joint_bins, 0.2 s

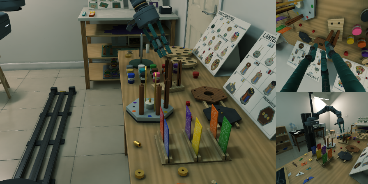R joints -31 16 65 62 -57 48 -16, 791 89 1002, 43 -37 -83, -62 55 -56, 31. Torso joints 891. Base. Camera 564 -1033 1360, 9 90 -43, 100 -10 0

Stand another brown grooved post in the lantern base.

129 123 141 113 123 130 127 61 128 128 128 128
